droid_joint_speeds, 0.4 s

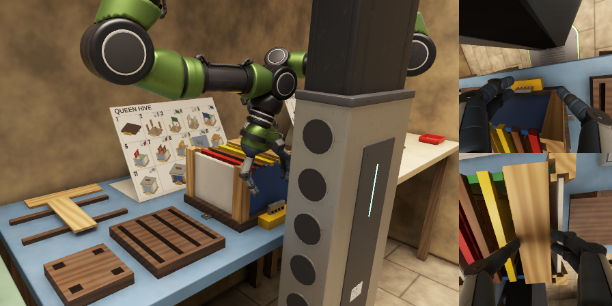R joints -23 -35 125 37 -77 106, 224 -93 185, 0 -2 -100, 3 -100 2, 48, tips 0 -33 145, 12 32 146, -12 32 146. L joints -100 -32 119 -1 -109 -7, 45 51 149, -11 -29 -95, 26 91 -31, 68, tips 0 43 146, 12 -42 146, -12 -42 147. Torso joints 815. Base. Camera -465 643 455, 71 -64 -29, -66 -75 3

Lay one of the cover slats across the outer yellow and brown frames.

[-0.01, 0.00, 0.08, -0.03, -0.08, 0.07, 0.59, 0.000, 0.000, 0.001, 0.000, 0.000, 0.000, 0.000, 0.000, 0.000, 0.06, -0.02, 0.04, 0.01, -0.02, 0.03, 0.53, 0.000, -0.012, 0.000, 0.000, 0.012, 0.003, 0.000, 0.014, 0.000, 0.000, 0.000, 0.000, 0.000]
